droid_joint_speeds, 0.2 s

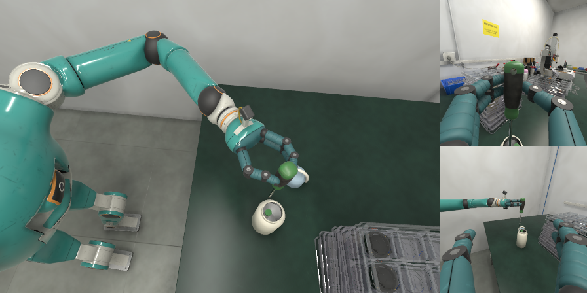R joints 47 56 38 115 -64 74 -120, 475 -265 1100, 44 90 -7, 90 -43 12, 126, tips 0 -75 146, 12 74 147, -12 74 147. L joints 91 66 -47 102 -142 8 -45, 684 54 1074, 66 -75 10, -75 -66 -1, 25, tips 0 21 144, 12 -22 146, -12 -22 146. Torso joints 343. Camera 574 -141 1537, -3 46 -89, 100 9 2

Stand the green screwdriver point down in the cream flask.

[0.00, 0.00, 0.00, 0.00, 0.00, 0.00, 0.00, 0.00, 0.000, 0.000, 0.000, 0.000, 0.000, 0.000, 0.000, 0.000, 0.000, 0.12, -0.11, -0.12, -0.17, 0.02, -0.04, -0.04, 0.92, 0.000, 0.000, 0.000, 0.000, 0.000, 0.000, 0.000, 0.000, 0.000, 0.000]
